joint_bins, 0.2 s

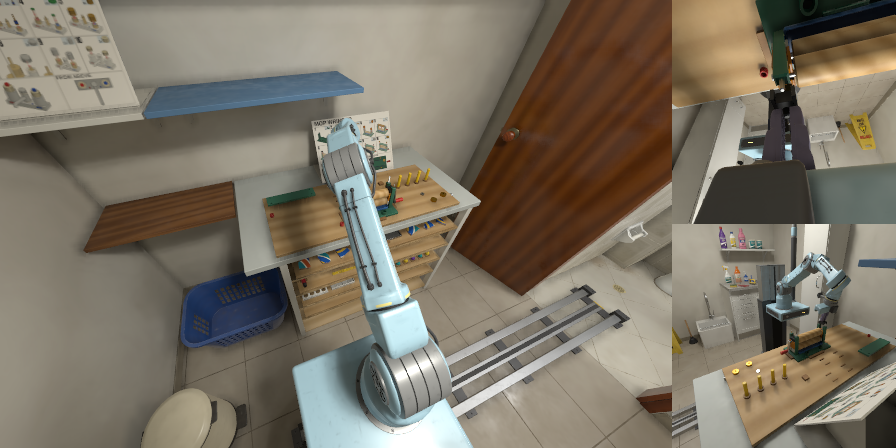R joints 1 56 -28 56 -16 105 -57, 662 -140 1022, -26 0 -97, 1 -100 0, 6. Torso joints 554. Base. Camera 16 156 1543, 65 -25 -72, -35 -94 0

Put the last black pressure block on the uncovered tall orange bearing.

128 129 128 129 129 125 129 0 128 128 128 128
